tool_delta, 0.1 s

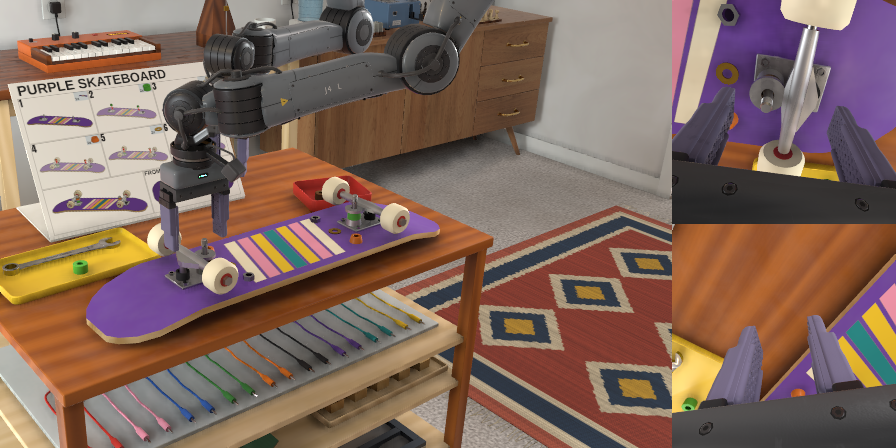R -175 530 1440, 0 100 0, 100 0 -6, 40. L -198 555 1194, 0 100 0, -75 0 -66, 79. Base. Camera 1411, 2 40 91, 100 -4 0

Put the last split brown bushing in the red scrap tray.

R500500500 L500500527500500500500 B500500500
